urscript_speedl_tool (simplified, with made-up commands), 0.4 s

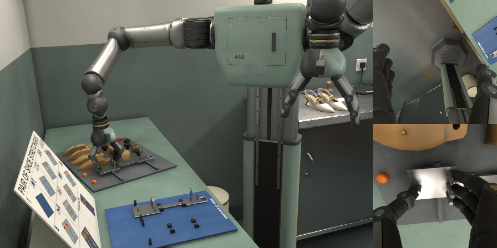R -327 532 1301, 4 100 3, 82 -5 57, 48, tips 0 -34 145, 23 32 147, 0 33 147, -23 31 146. L 287 222 781, 0 100 0, -89 0 45, 126, tips 0 76 145, 23 -74 147, 0 -74 147, -23 -74 147. Base. Camera 1429, -1 29 96, 100 4 0

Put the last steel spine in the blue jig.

right: speedl(in_tool([-0.002, 0.002, -0.028, 0.00, 0.00, 0.00]), a=5)
right: rq_move(187)
right: set_thumb([0.000, 0.000, 0.000])
right: set_index([0.000, 0.000, 0.000])
right: set_middle([0.000, 0.000, 0.000])
right: set_ring([0.000, 0.000, 0.000])
left: speedl(in_tool([0.000, 0.000, 0.000, 0.00, 0.00, 0.00]), a=5)
left: rq_move(0)
left: set_thumb([0.000, 0.000, 0.000])
left: set_index([0.000, 0.000, 0.000])
left: set_middle([0.000, 0.000, 0.000])
left: set_ring([0.000, 0.000, 0.000])
set_base([0.000, 0.000, 0.000])
